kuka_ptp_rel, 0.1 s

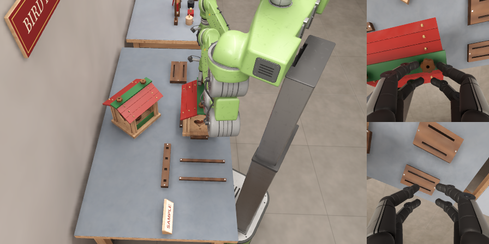R joints 30 9 31 75 115 154 118, 476 -426 200, 0 0 -100, 84 -55 0, 32, tips 18 -24 146, 18 24 146, -18 24 147, -18 -24 146. L joints -55 -14 69 58 61 -149 -136, 316 -140 230, 0 1 -100, 30 -95 -1, 34, tips 18 24 147, 18 -25 147, -18 -15 144, -18 14 144. Torso joints 841. Base. Camera -149 843 1254, 32 -54 -78, -85 -52 1

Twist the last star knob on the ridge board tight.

R: GRIP(32.4)
L: PTP_REL {A1 0.04, A2 -0.20, A3 1.48, A4 -2.15, A5 -2.28, A6 2.66, A7 10.18}
L: GRIP(35.1)
L: SET_thumb({thumb_x 1.0, thumb_y -1.6, thumb_z -0.3})
L: SET_index({index_x 0.0, index_y 2.0, index_z -0.2})
L: SET_middle({middle_x 0.0, middle_y -1.6, middle_z 0.7})
L: SET_ring({ring_x 0.0, ring_y 1.2, ring_z 0.7})
